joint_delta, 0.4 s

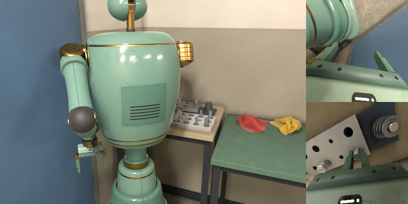R joints 80 29 -101 35 -102 86 -149, 584 -347 907, -6 8 -100, 78 62 0, 19. L joints -59 0 -8 130 15 -80 29, 34 205 775, 0 0 -100, 0 100 0, 110. Torso joints 408. Base. Camera -1053 256 1448, 90 -29 -31, -31 -95 0

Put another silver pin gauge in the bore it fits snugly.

R494492501485501497494481 B500500500
